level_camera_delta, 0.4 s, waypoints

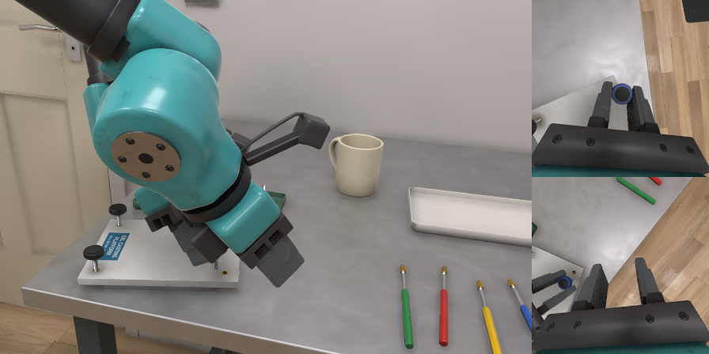R 14 275 420, 49 82 31, 53 0 -85, 40. L -57 332 517, 48 82 -31, -53 -1 -85, 24. Camera 396, 1 41 91, 100 -3 0

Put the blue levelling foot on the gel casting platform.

R499499500 L506505511504500500494
